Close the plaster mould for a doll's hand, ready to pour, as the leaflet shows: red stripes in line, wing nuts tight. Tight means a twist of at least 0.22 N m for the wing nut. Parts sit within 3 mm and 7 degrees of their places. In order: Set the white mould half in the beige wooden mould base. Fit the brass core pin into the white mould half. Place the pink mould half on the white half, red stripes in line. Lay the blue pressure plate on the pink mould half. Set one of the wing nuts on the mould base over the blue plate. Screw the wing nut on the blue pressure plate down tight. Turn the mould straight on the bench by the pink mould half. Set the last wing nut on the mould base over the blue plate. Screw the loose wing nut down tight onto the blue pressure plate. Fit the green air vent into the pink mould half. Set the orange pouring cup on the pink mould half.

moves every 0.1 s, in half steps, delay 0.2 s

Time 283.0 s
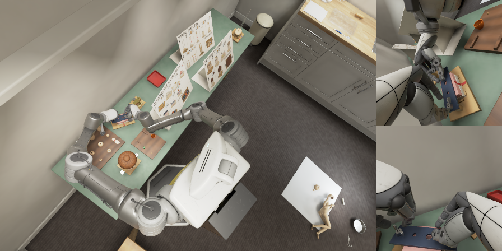C567 R449830383445583493478494597000t517540634i517563636m507547581r489543571e567770373 L431823372482596522421499438009t516468634i517431635m507453580r489457571e424727277

hold
R504502494t495474502i499505500 L495498498499490492500
R510484489499498498500t495470501i499508500 L491498495497478484500
R530474463499490498500t495469500i499510500e531496517 L486496493495464474500
R554474435500482500500t498489499e556496519 L486492489494456467500
R573484413498474501500t502511500e570500515 L485488485494450461500
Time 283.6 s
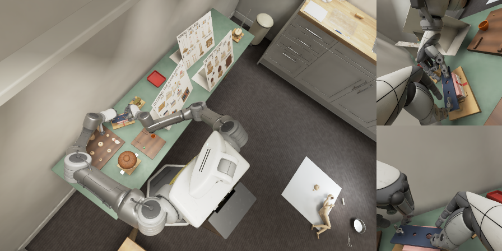C567 R450829383446584492478495597018t514522636i517566636m507547581r489543571e568770373 L430823372486597520426503433009t516468634i517431635m507453580r489457572e424727275

R579498406498472501500t503518500e573500507 L482490484493448459500
R581510405497470499500t503516499e571502503 L480496485493446459500
R579516406496470500500e570502500 L478500486491446460500
R579520406496470500500e566502497 L478500486491446460500
R577522407496470500500t500501500e560500493 L480498485493444459500
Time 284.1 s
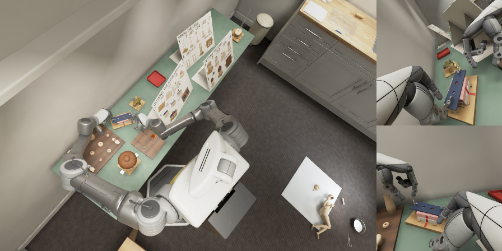C567 R467826362449584481458496591018t514525635i516573636m507547581r489544571e586771376 L426821368513598513466516408009t516468634i517431635m507453580r489457572e421730268

R574524410496472500500e555500491 L481498482494446461500
R569524419496474500500e548502490 L483500481494446461500
R554520435496480502500e536502493 L482500484494448461500
R539514454498484501500e524500496 L483502486493452464500
R520506476 L485502487494462472500
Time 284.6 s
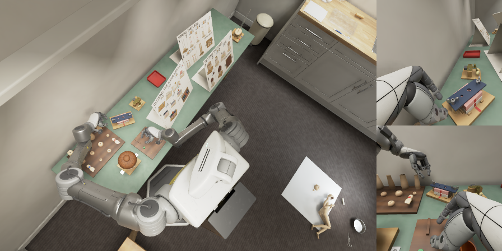C567 R486832339455583466438498578015t515528634i516573636m507547581r489543571e601772374 L421821365541589519519512403009t516468634i517431635m507453580r489457572e419733259

L491500491496472480500
L499500494498486490500
hold
hold
hold
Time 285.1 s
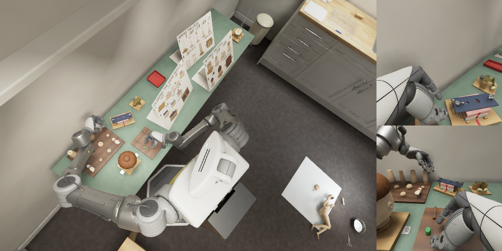C567 R491834333458583463432499574015t515529634i516573636m507547581r489544571e605772373 L419821363553579529549500413009t516468634i517431635m507453580r489457572e418735253

hold
hold
hold
L503496497
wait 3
R491504491
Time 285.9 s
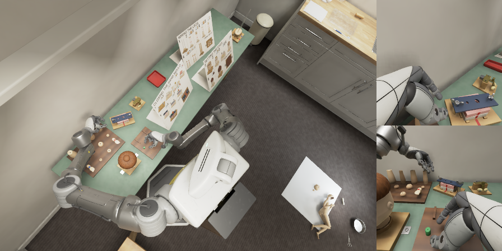C567 R491834333458582462432499574015t515529634i516573636m507547581r489544571e605772373 L419821362553580529549500413009t516468634i517431635m507453580r489457572e418735252

R482508484498500501500
R476512480
R477516482498498501500
R485520487 L502498499
R497520497e490506493
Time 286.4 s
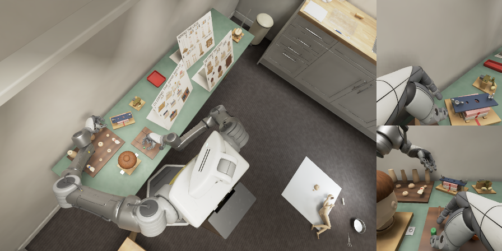C567 R487836330458582462432499573015t515529634i516573636m507547581r489544571e602774370 L419821362553580529549500413009t516468634i517431635m507453580r489457572e418735252

R502512499e495502498
Re496500500
hold
hold
Rt500503500i500496500
Rt501504500i500495500
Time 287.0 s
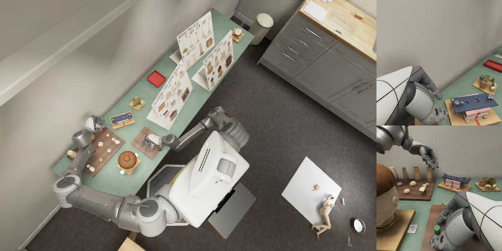C567 R486839329458582461432499573015t515529634i516573636m507547581r489543571e600776368 L419821363553580529549500413009t516468634i517431635m507453580r489457572e418735252

Rt501504500i500495500
Rt501504500i501495500
Rt501504500i501495500
Ri501495500
Rt500504500i500495500
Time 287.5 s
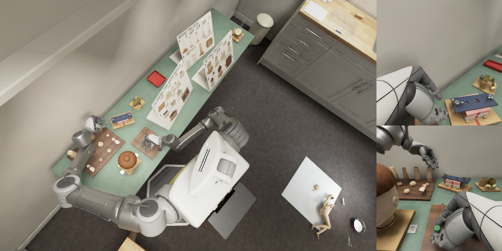C567 R486839329458582461432499573006t516534634i517567636m507547581r489544571e600776368 L419821363553580529549500413009t516468634i517431635m507453580r489457572e418735252

Ri500494500
Rt500501500i500496499
Rt500507497i501490496m500500498r500500498
Rt501513496i503485494m500500496r500500497
Rt501516495i503485494r500500497
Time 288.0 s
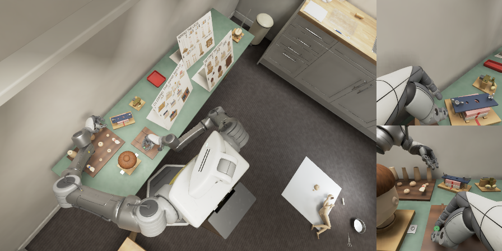C567 R486839329458582461432499573002t516536635i517562636m507547581r489544571e600776368 L419821363553580529549500413009t516468634i517431635m507453580r489457572e418735252

Rt501516495m500500497r500500497
Rt501516495i502485494m500500497r500500497
Rt501515495m500500497r500500497
Rt501515495m500500497r500500497
Rt501515495m500500497r500501497
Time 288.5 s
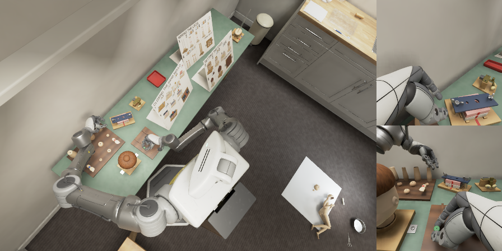C567 R486839329458582461432499573001t516537634i518561636m507547576r489544567e600776368 L419821363553580529549500413009t516468634i517431635m507453580r489457572e418735252

R500488500t501515495m500500497r500501497
R499466503500502500500t501515495m500500497r500501497
R481452521500508500500t501515495m500500497r500501498e480484524
R451452548500516500500t501515495m500501497r500501498e459486525
R427458572500524500500t501515495r500501499e439490520
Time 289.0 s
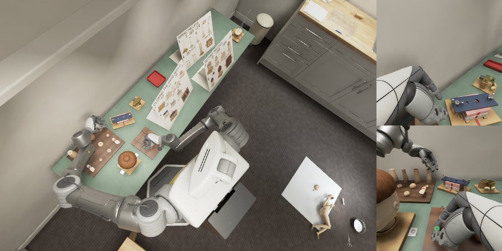C567 R486836329457582461432500573001t516537634i518561635m507547571r489545562e600775369 L419821363553580529549500413009t516468634i517431635m507453580r489457572e418735252

R417462580500526500500t501515495r500501499e432492515
R417466585502528499500t501515495e429492512
R417468585502528499500t501515495e424492505
R415474586503530501500t501515495e421492500
R414480586503530501500t501515495e415492496
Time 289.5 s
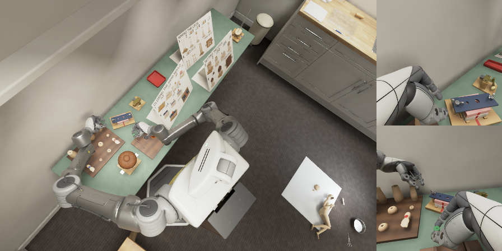C567 R465826349450582471450500586001t516537634i518561635m507548568r489546560e586772374 L419821363553580529549500413009t516468634i517431635m507453580r489457572e418735252

R415484586502530499500t501515495e413490491
R416486583500528500500t501515495e413488486
R433498567501524502500t501515495e425490483
R460516542503516501500t501515495e448500481
R485520520t501515495
